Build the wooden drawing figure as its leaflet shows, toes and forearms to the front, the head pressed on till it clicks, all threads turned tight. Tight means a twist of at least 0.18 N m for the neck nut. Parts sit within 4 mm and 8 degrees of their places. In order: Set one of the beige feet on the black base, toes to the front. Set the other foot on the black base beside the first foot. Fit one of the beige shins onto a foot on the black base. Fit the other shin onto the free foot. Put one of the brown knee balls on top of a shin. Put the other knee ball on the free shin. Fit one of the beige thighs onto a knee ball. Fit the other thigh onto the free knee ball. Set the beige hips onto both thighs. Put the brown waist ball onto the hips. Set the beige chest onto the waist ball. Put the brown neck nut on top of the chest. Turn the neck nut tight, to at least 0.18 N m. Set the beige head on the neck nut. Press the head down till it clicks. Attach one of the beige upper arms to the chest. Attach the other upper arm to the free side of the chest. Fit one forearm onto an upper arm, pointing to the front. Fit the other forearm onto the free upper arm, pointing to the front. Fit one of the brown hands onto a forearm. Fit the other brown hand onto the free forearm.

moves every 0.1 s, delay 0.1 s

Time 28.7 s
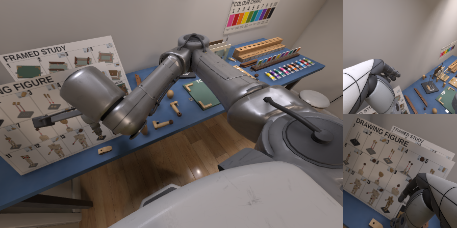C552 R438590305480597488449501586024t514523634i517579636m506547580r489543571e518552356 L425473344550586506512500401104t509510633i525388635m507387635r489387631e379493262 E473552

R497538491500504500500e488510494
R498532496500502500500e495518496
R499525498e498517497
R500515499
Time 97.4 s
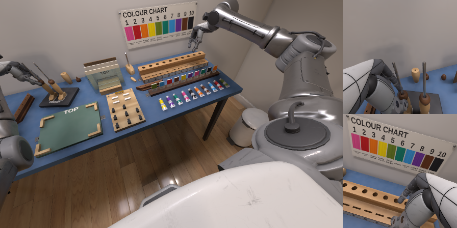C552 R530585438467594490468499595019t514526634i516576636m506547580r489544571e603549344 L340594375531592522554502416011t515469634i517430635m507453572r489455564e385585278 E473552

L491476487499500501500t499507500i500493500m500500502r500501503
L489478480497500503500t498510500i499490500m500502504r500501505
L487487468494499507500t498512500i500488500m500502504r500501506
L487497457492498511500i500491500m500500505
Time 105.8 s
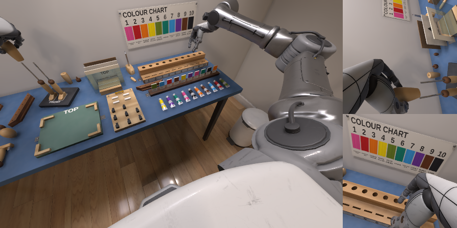C552 R530585438467594490468499595019t514526634i516576636m506547580r489544571e603549344 L352553371434569529462502408017t515472634i517426635m507451568r489453560e369571267 E473552

L502516504t500488497
L499514499t500488497
Lt500488497
Lt500488497
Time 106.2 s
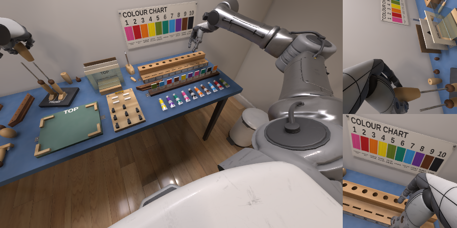C552 R530585438467594490468499595019t514526634i516576636m506547580r489544571e603549344 L354558376436570532458503409017t515472634i517426635m507451568r489453560e371573268 E473552

Lt500488497
Lt500488497
Lt500488497i501514496
L499500497t500488497
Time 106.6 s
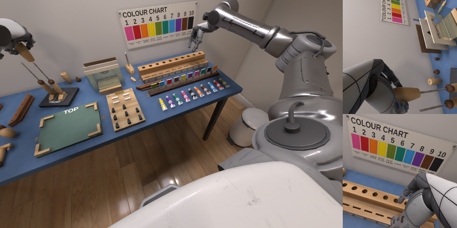C552 R530585438467594490468499595019t514526634i516576636m506547580r489544571e603549344 L354558376436570532458503409017t515472634i517426635m507451568r489453560e370573268 E473552

L498500497t500487497
Lt500487497i502513497
Lt500487497
Lt500487497
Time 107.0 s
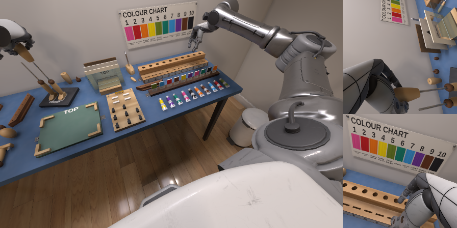C552 R530585438467594490468499595019t514526634i516576636m506547580r489544571e603549344 L354558376436570532458503409017t515472634i516427635m507451568r489453560e370573268 E473552

Lt500487497
L501499499t500487497
L501500499499501500500t500487497
L501502499t500487497
L500503499t500487497
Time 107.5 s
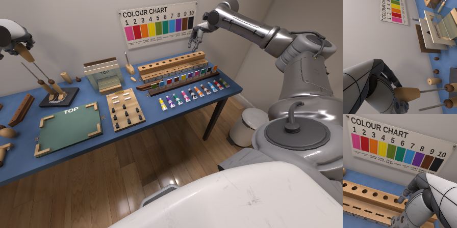C552 R530585438467594490468499595019t514526634i516576636m506547580r489544571e603549344 L354558376436570532457502410017t515472634i517426635m507451568r489453560e370573268 E473552

L500505499t500487497
L500505498t500487497
L500503498t500487497
Lt500487497
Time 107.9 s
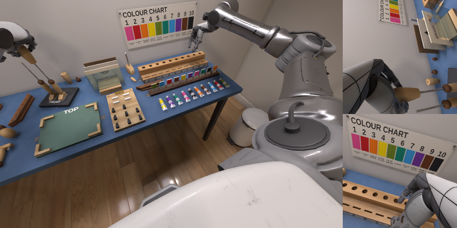C552 R530585438467594490468499595019t514526634i516576636m506547580r489544571e603549344 L354561376436570532457502410017t515472634i517426635m507451568r489453560e370575268 E473552

Lt500487497
Lt500487497
Lt500487497
L499506499500500499500t500487497
L499517498t500487497
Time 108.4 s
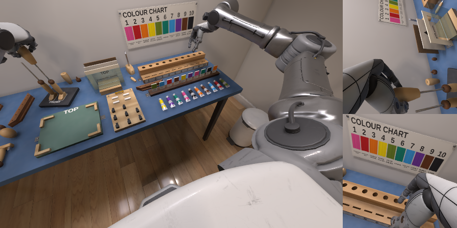C552 R530585438467594490468499595019t514526634i516576636m506547580r489544571e603549344 L354561376436570532457502410017t515472634i517426635m507451568r489453560e370575268 E473552

L499528498t499488497
L500533498t499488497
L500533499t499487497
L500532499500499499500t499487497
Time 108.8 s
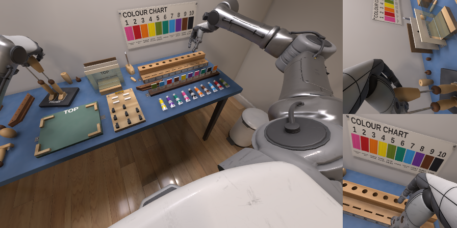C552 R530585438467594490468499595019t514526634i516576636m506547580r489544571e603549344 L354574376437571532457503410017t515472634i517426635m507451568r489453560e371583264 E473552

L500527499t499487497
L500519498t499488497
L500511498t499487497
Lt499487497
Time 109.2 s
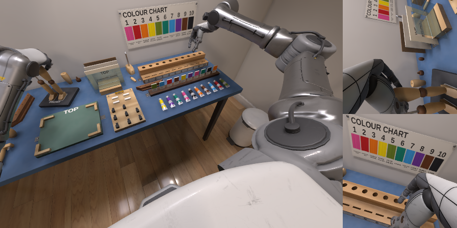C552 R530585438467594490468499595019t514526634i516576636m506547580r489544571e603549344 L354583376437571531458503409017t515472634i517427635m507451568r489453560e373588262 E473552

Lt499487497
Lt499487497
Lt499488497
Lt499494499i501507499
Lt500499500i500500501
L500498498t500501500i500499500
L501497498
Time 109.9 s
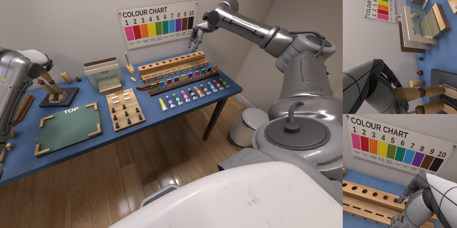C552 R530585438467594490468499595019t514526634i516576636m506547580r489544571e603549344 L354583376437571531458503409018t515473634i516425636m507451568r489453560e373588262 E473552

L504494496t500501500i500500499
L509489494t500501500i500499500
L514483491500501500500t499505500i500495500m500500501
L519480490500502499500t499508500i500492500m500501506r500502505
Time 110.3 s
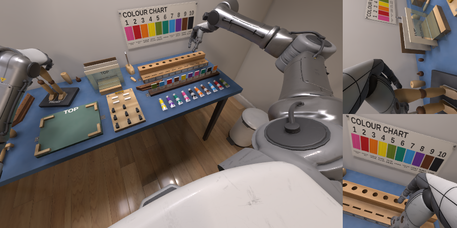C552 R530585438467594490468499595019t514526634i516576636m506547580r489544571e603549344 L356581375437571531458503409020t515474634i516425635m507451568r489453560e373588262 E473552

L522481490498506498500t499509500i500492500m500502508
L523486493496511497500i500494500m500502508r500501506
L523490495495515496500m500500506r500501506
L522493496494516496500r500501505
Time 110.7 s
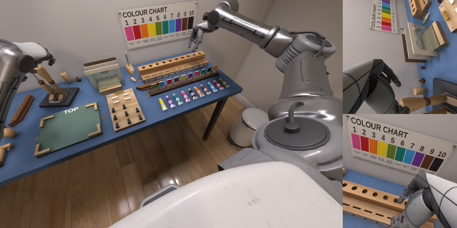C552 R530585438467594490468499595019t514526634i516576636m506547580r489544571e603549344 L366574372443574536448501415033t513483634i516415635m507454577r489455566e371584263 E473552

L521494496494517495500m500499502r500502504
L522494496494517495500m500500501r500501502
L522494496494517495500m500500501
L521494496494517495500
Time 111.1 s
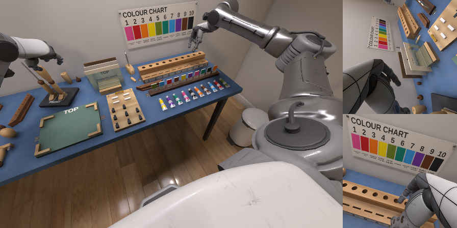C552 R530585438467594490468499595019t514526634i516576636m506547580r489544571e603549344 L376572371456580541429498429034t513484634i516414635m507453579r489457571e370579264 E473552

L518494497495515495500
L514496497496511496500
L509497498498507498500
hold
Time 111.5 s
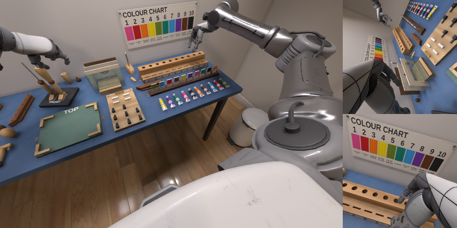C552 R530585438467594490468499595019t514526634i516576636m506547580r489544571e603549344 L383570370469585543417498444034t513484634i516414635m507453580r489457571e370576266 E473552

hold
hold
B502501500
B510505500
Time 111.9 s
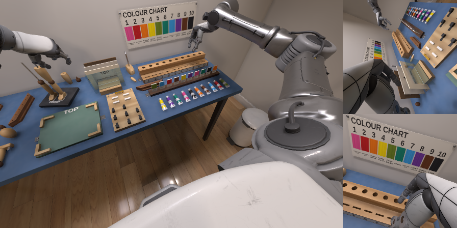C552 R530584438467594490468499595019t514526634i516576636m506547580r489544571e602549344 L384570370469585543416498445034t513484634i516414635m507453580r489457571e370575267 E473552

B521511500
B532518499
B540522499
B546526500
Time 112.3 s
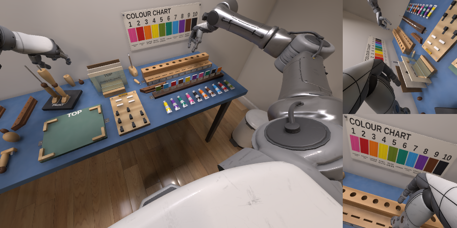C552 R529585439467594490468499595019t514526634i516576636m506547580r489544571e603549344 L383570370469585543416498445034t513484634i516414635m507453580r489457571e371576265 E473552

B550527500
B550528500
B549526499
B543524500
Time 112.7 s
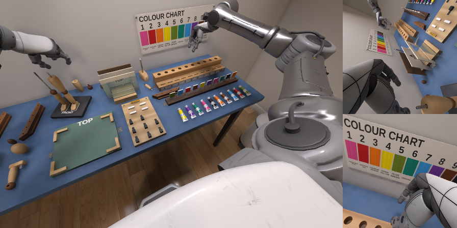C552 R530585438467594490468499595019t514526634i516576636m506547580r489544571e603549344 L384570370469585543416498445034t513484634i516414635m507453580r489457571e370575266 E473552

B537520500
B527515500
B516509500
hold
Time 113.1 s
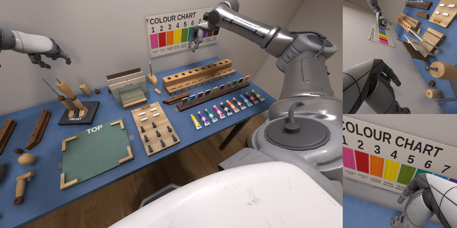C552 R531585438467594490468499595019t514526634i516576636m506547580r489544571e604548343 L384571369470585543416498445034t513484634i516414635m507453580r489457571e371575266 E473552

L503497498500500500500
L502498498
hold
hold
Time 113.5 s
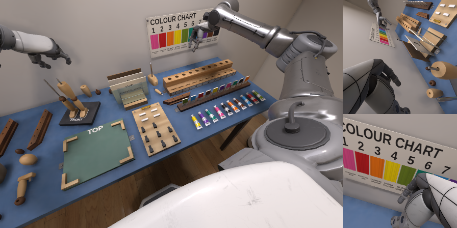C552 R530584438467594490468499595019t514526634i516576636m506547580r489544571e602549344 L384570370469585543416498445034t513484634i516414635m507453580r489457571e369575267 E473552

hold
hold
hold
hold
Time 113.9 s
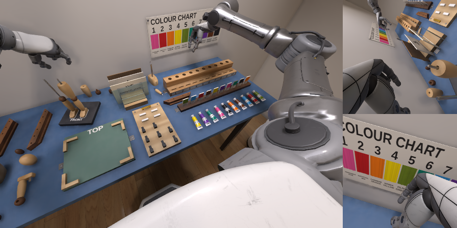C552 R530585438467594490468499595019t514526634i516576636m506547580r489544571e603549344 L384570370470585543416498445034t513484634i516414635m507453580r489457571e370575267 E473552

hold
L500507500499504499500
L500516500497509498500
L500526501496513497500
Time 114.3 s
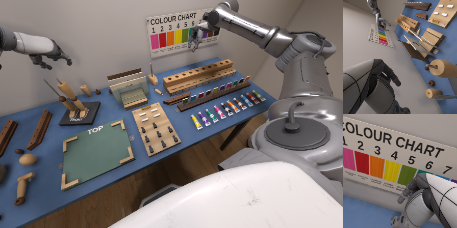C552 R530585438467594490468499595019t514526634i516576636m506547580r489544571e603549344 L384572370472586543414498448034t513484634i516414635m507453580r489457571e370576267 E473552

L500530502495516496500
L501533503494517495500
L501533504494517495500
L501535505495514496500
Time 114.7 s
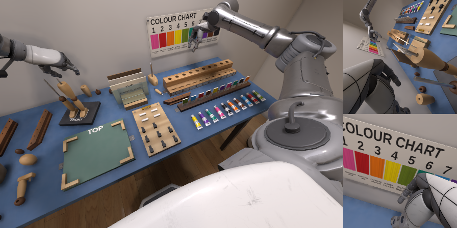C552 R530585438467594490468499595019t514526634i516576636m506547580r489544571e603549344 L385587372488591540404500472034t513484634i516414635m507453580r489457571e373577269 E473552

L500535505497510498500
L500532505
L499525504500502500500
L499514502
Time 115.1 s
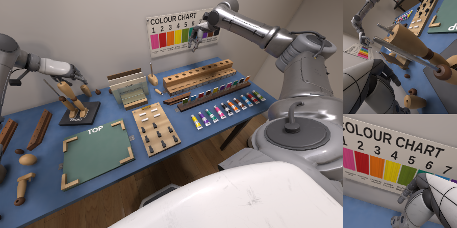C552 R530585438467594490468499595019t514526634i516576636m506547580r489544571e603549344 L386600374494592539402502481034t513484634i516414635m507453580r489457571e376579272 E473552

L499505500500500500500
hold
hold
hold
hold
